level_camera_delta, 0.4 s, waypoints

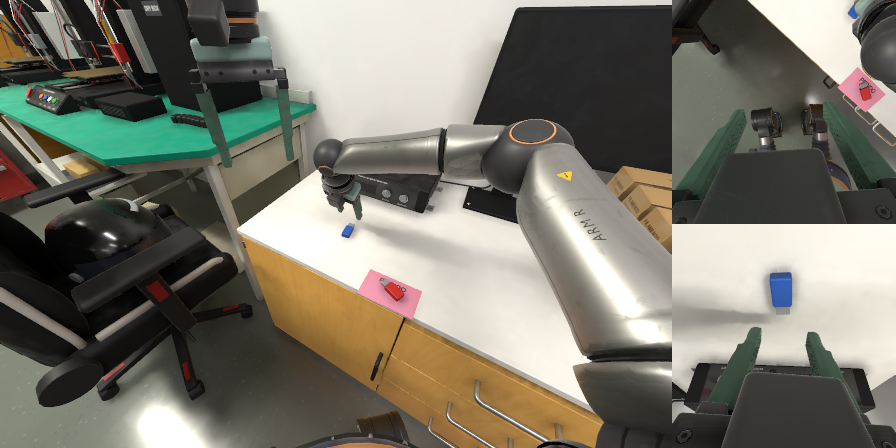R 37 399 505, 20 89 41, -86 -4 51, 46. L -117 154 334, 0 100 0, 97 0 25, 80. Camera 467, 0 66 75, 100 0 0

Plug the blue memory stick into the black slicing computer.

R494541483493487496500 L500500500
